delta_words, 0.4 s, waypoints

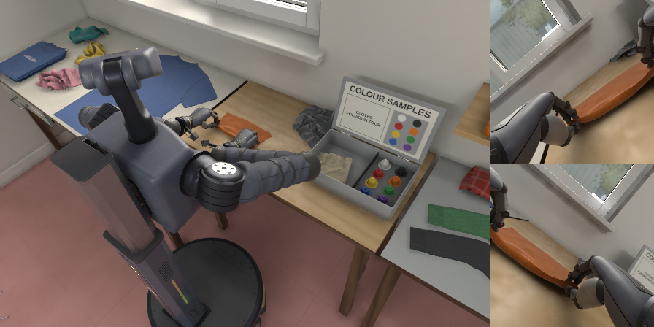R -87 985 981, 30 86 42, 51 -52 69, 0, tips 16 44 122, 24 59 125, 6 56 125, -10 43 56, -22 42 51. L -244 986 1115, 37 85 37, -58 52 -62, 0, tips 17 -43 122, 23 -57 125, 6 -55 124, -10 -43 57, -22 -42 51. Base. Camera 1006, -8 75 66, 99 11 0

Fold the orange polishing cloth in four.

R left 3 up 2 near 4 tipnear 5 tipleft 4 open 16t499487502i500505500m500506501r500497509l500497508 L left 3 up 2 near 5 tipnear 5 tipleft 4 open 19t498513502i500493500m500491501r500501506l501502507 B500500500
